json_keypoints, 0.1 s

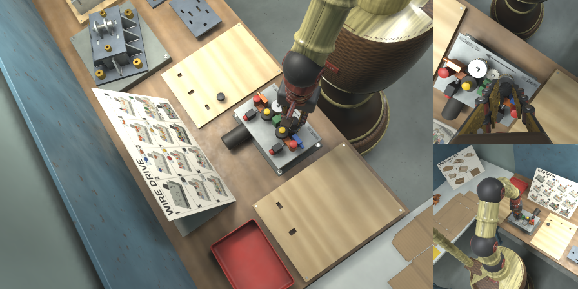R 471 77 105, 0 0 -100, -43 90 0, 25. Camera 776 287 1007, -11 -33 -94, -72 68 -15
{"arm": {"points": [470.5, 76.7, 224.8, 480.5, 56.2, 104.9, 461.4, 96.9, 104.8]}}

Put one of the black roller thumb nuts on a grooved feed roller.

{"arm": {"points": [469.2, 75.5, 225.4, 481.4, 50.4, 105.5, 457.6, 100.1, 105.3]}}
